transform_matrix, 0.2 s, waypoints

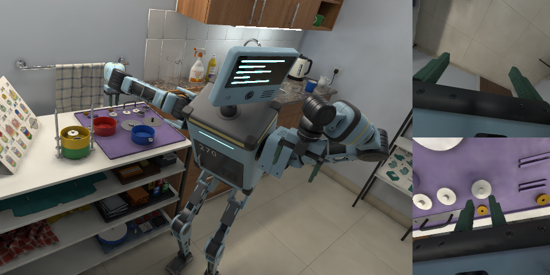R -20 -803 84, 0 1 -100, 96 -29 0, 27. L 305 341 425, 0 0 -100, 0 100 0, 110. Base. Camera 1134 427 921, -78 -38 -50, -53 82 20
right matrix: 0.289 0.957 0.003 -0.020 0.957 -0.289 0.006 -0.803 0.006 0.001 -1.000 0.084; gripper: 0.027
left matrix: -1.000 0.001 -0.001 0.305 0.001 1.000 -0.001 0.341 0.001 -0.001 -1.000 0.425; gripper: 0.110
base: 0.000 0.000 0.000

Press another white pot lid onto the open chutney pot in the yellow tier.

right matrix: 0.291 0.957 -0.001 -0.020 0.957 -0.291 0.000 -0.804 0.000 -0.001 -1.000 0.083
left matrix: -1.000 0.000 -0.001 0.304 0.000 1.000 -0.002 0.342 0.001 -0.002 -1.000 0.425
